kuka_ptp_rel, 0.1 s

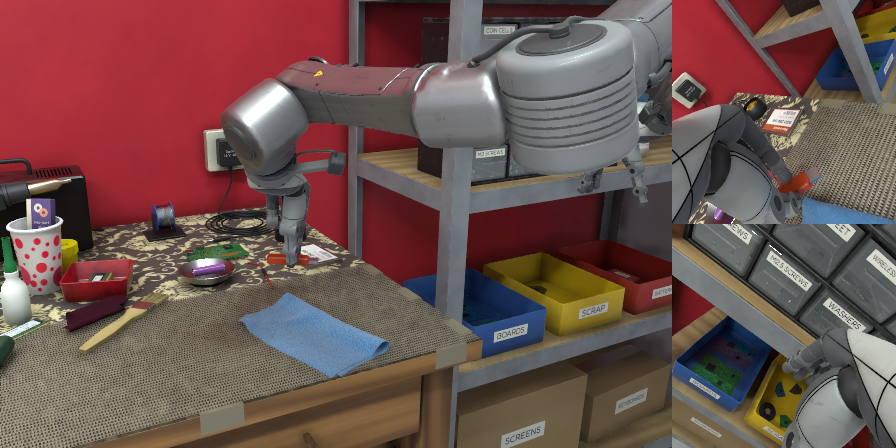R joints -7 -6 -63 129 -41 -104 39, 337 18 841, 0 0 -100, 100 0 0, 104, tips 9 -10 133, 25 112 135, 7 113 135, -11 113 131. L joints -37 64 30 103 101 -60 -52, 329 656 834, 5 -1 -100, -85 53 -5, 3, tips 16 -37 134, 17 -65 135, 7 -49 67, -11 -46 60. Torso joints 719. Camera -456 985 1148, 85 -43 -30, -45 -89 0

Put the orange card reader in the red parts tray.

L: PTP_REL {A1 2.07, A2 0.48, A3 -1.06, A4 -2.47, A5 -1.24, A6 1.44, A7 2.69}
L: GRIP(0.0)
